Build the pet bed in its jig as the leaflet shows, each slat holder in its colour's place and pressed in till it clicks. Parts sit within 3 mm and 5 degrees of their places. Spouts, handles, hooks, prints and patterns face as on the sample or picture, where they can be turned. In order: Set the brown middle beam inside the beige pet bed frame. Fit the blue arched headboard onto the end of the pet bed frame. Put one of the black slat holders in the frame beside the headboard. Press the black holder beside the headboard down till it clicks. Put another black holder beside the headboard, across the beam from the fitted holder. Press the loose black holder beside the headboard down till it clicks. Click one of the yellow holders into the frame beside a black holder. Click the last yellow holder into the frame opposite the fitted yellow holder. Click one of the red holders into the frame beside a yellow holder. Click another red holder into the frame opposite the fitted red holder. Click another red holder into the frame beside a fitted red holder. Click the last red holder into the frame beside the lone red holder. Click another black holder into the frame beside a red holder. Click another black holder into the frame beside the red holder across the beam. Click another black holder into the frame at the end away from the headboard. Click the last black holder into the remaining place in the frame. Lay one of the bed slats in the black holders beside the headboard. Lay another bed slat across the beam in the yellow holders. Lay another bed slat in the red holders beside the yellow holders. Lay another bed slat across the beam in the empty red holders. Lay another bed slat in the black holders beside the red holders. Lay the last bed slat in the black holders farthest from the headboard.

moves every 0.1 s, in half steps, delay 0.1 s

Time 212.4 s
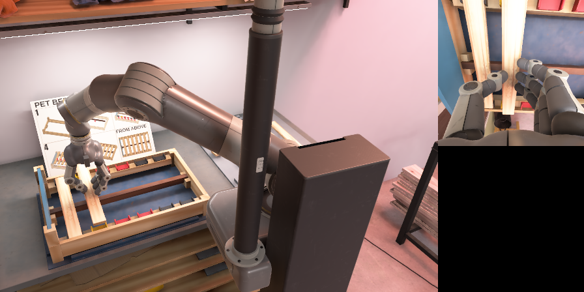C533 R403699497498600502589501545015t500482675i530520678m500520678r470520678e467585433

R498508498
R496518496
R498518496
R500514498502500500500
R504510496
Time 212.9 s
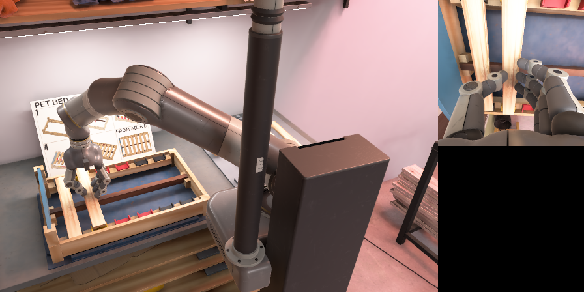C533 R402703496498600502589501545015t500482675i530520678m500520678r470520678e466587433

R503508494
R502510496498500500500
R500512500494500498500
R500512504494500497500
R500512504
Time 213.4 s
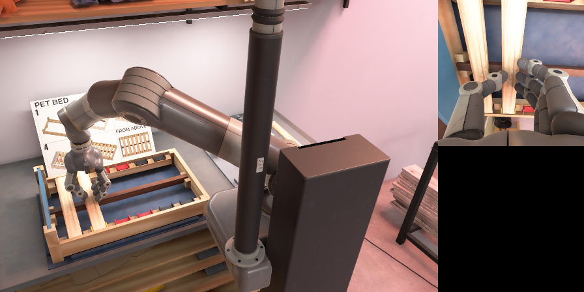C533 R403705495499600500589501545015t500482675i530520677m500520678r470520678e465589434

hold
R500512502
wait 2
R502500500502500502500
R504492498504500504500
R502496500500500502500
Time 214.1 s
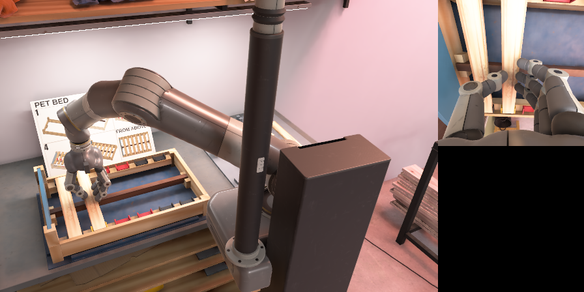C533 R403705495498600501589501545015t500482675i530520677m500520678r470520678e465588433

R500504502496500498500
R498512504496500496500
R498510504496500498500
R500512502
hold
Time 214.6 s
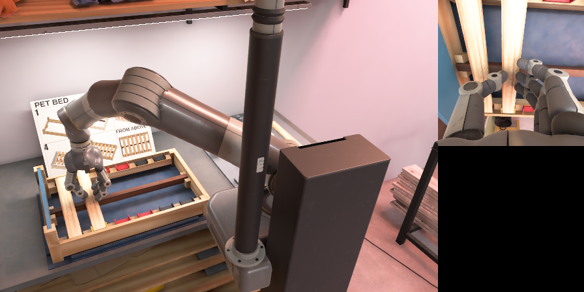C533 R403705496499600500590501544015t500481675i530520677m500519678r470519678e465589435

hold
R502500496502500500500
R502492494504498502500
R502496496
R500504502498500500500
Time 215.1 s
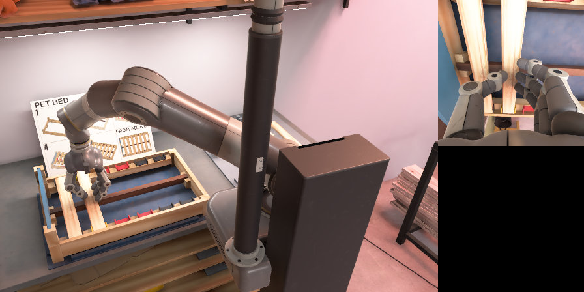C533 R403705495498600501589501545015t500482675i530520677m500519678r470520678e465588433

R498512504496500498500
R497510506496500498500
R498506504
hold
hold
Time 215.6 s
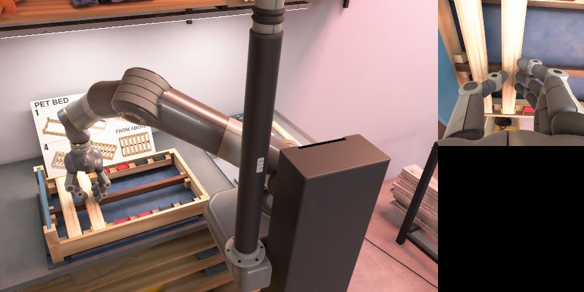C533 R403707495499600499589501545015t500482675i530520677m500520678r470520678e464589435

R500500502500500500500
hold
hold
R500500500500500500500
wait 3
Rt500509497
Rt500507498i500498499m500497499r500497499
Rt500500499i500501500m500501500r500501500
Rt500494500i500503500m500503500r500503500
